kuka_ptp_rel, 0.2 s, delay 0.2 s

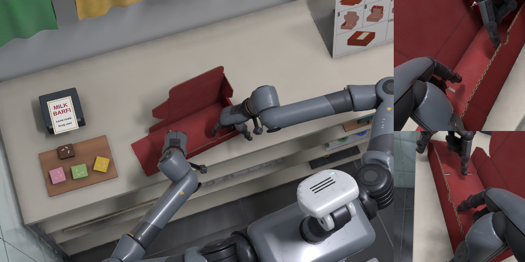R joints 64 61 -80 124 70 -49 32, 456 -33 46, -27 -2 -96, 61 77 -19, 71, tips 17 -13 122, 29 106 123, 6 44 75, -13 40 67. L joints 19 68 -47 134 31 -57 45, 473 146 41, 0 0 -100, -89 46 0, 69, tips 17 13 122, 29 -101 125, 6 -44 75, -13 -40 67. Torso joints 670. Base. Camera -21 435 1779, 29 -20 -94, -42 -91 6

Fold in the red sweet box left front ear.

R: PTP_REL {A1 0.01, A2 -0.09, A3 0.09, A4 -0.29, A5 0.62, A6 -0.01, A7 -0.49}
R: GRIP(71.5)
L: PTP_REL {A1 0.17, A2 -0.15, A3 -0.08, A4 -0.21, A5 0.12, A6 -0.04, A7 -0.09}
